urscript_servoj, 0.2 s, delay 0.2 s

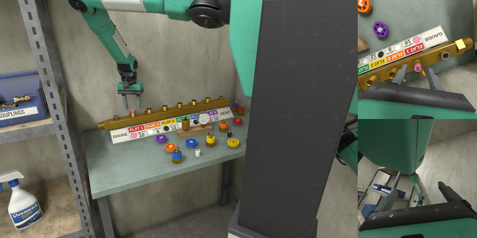R joints -38 1 -19 120 117 -88 49, 158 25 331, -13 79 60, 90 -16 41, 110. L joints 56 101 -106 92 96 -39 8, 257 721 132, 1 1 -100, -35 94 0, 53. Torso joints 887. Base. Camera -581 -16 609, 77 45 -45, 49 -87 -2
servoj([-0.6712, 0.0238, -0.3303, 2.0968, 2.0383, -1.5341, 0.8553]) # right
rq_move(0) # right
servoj([0.9752, 1.7581, -1.8505, 1.6136, 1.6752, -0.6877, 0.1475]) # left
rq_move(131) # left
set_torso([0.887])
set_base([0.000, 0.000, 0.0000])

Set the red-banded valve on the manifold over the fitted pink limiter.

servoj([0.9822, 1.7825, -1.7346, 1.7803, 1.4843, -0.7376, 0.3696]) # left
set_base([0.000, 0.000, -0.0004])
